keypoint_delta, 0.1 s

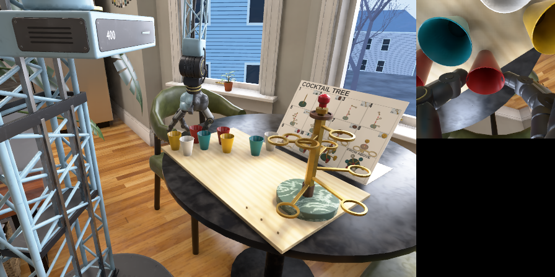R -56 431 1074, 1 98 21, -99 -3 16, 50, tips 0 -38 175, 30 110 168, 0 35 178, -30 110 168. Base. Camera 513, 0 41 91, 100 1 0

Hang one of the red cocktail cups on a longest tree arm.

R500498500487499502515500497t500509498i500492505m500486497r500492505 B500500500
